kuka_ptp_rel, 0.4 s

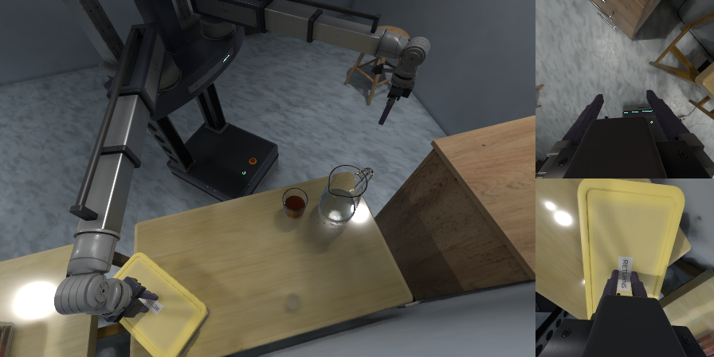R joints 53 159 159 0 -90 -50, 481 -748 105, 0 0 -100, -5 -100 0, 22. L joints 0 155 187 0 -90 0, 792 169 106, 0 0 -100, 0 -100 0, 80. Torso joints 586. Camera 803 -603 795, -31 40 -86, 85 52 -6

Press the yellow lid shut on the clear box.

SET_torso({t1 7.0})
